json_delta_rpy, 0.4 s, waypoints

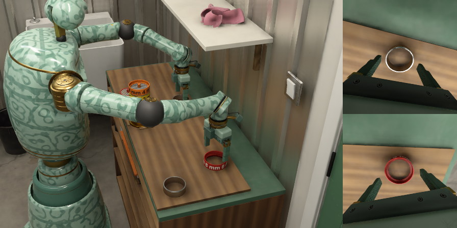R 597 -367 76, -1 -1 -100, 27 -96 1, 104. L 605 95 64, -1 0 -100, 1 -100 0, 97. Base. Camera 77 -1545 1076, 23 80 -55, 96 -28 0

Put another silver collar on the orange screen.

{"right": {"position": {"x": -0.4, "y": 0.1, "z": 0.4}, "rotation": {"roll": -0.1, "pitch": -0.2, "yaw": 0.0}}, "left": {"position": {"x": -0.5, "y": -0.9, "z": -24.1}, "rotation": {"roll": -0.2, "pitch": -0.1, "yaw": -0.3}}}
